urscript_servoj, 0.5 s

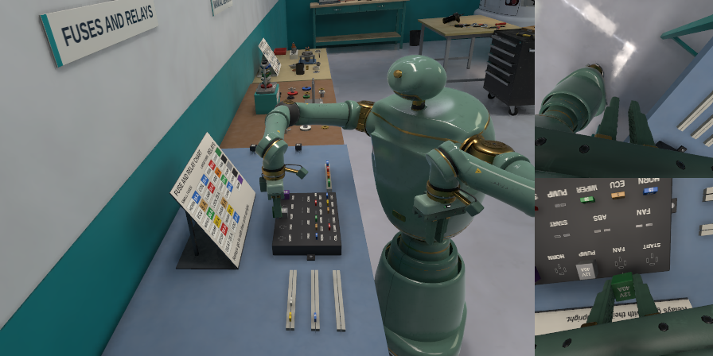R joints 117 19 -99 75 -111 109 49, 589 -94 109, -1 0 -100, 48 87 -1, 27. L joints 109 73 -71 133 158 -134 8, 374 300 152, 1 0 -100, 96 -26 1, 15. Torso joints 215. Base. Camera 1060 777 765, -40 -78 -48, -87 49 -8
servoj([2.0386, 0.3259, -1.7198, 1.3095, -1.9460, 1.9009, 0.8608]) # right
rq_move(193) # right
servoj([1.9025, 1.2722, -1.2380, 2.3244, 2.7502, -2.3452, 0.1343]) # left
rq_move(220) # left
set_torso([0.215])
set_base([0.000, 0.000, 0.0000])

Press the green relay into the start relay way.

servoj([1.9682, 0.1451, -1.7193, 1.0938, -1.9683, 1.8554, 0.9542]) # right
rq_move(255) # right
servoj([1.9008, 1.2745, -1.2365, 2.3241, 2.7494, -2.3433, 0.1307]) # left
set_base([0.000, 0.000, 0.0006])
